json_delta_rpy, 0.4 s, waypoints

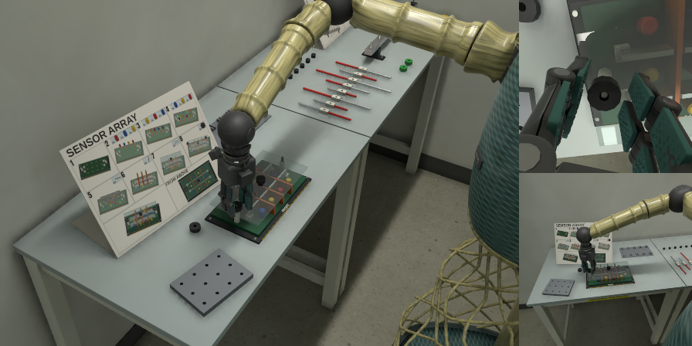R 751 12 81, 0 1 -100, -74 -67 -1, 40. Camera 549 1049 1058, 11 -76 -64, -99 -15 1

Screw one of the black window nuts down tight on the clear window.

{"arm": {"position": {"x": 0.0, "y": -0.1, "z": 0.1}, "rotation": {"roll": 0.1, "pitch": 0.1, "yaw": 13.0}}}
